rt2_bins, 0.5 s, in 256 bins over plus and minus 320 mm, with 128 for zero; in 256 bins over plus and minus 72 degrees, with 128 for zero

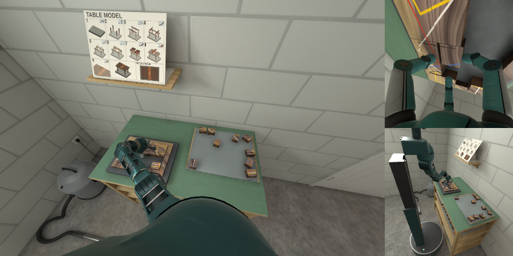R 488 439 84, 29 26 -92, -87 47 -14, 61, tips 0 -39 153, 34 20 153, -33 19 152. Base. Camera 107 16 831, 64 13 -76, 20 -98 0

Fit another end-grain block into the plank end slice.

0 130 128 128 128 128 128 150 128 128 128 128 128 128 128 128 128 128 128 128
